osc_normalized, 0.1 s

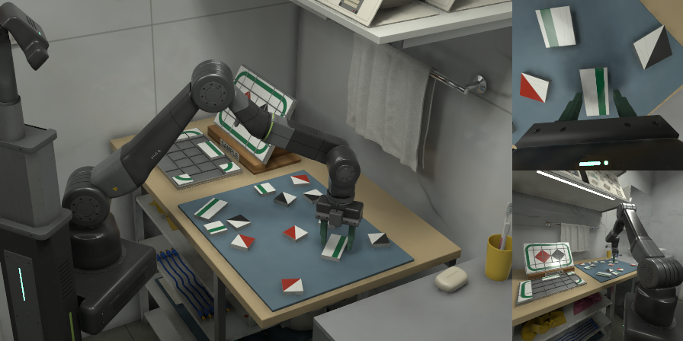R 303 -583 33, 0 0 -100, 10 -100 0, 58. Base. Camera -1330 -1089 1215, 79 36 -50, 42 -91 2

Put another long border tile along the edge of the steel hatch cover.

[0.000, 0.001, -0.010, 0.000, 0.000, 0.000, -0.05, 0.000, 0.000, 0.000]
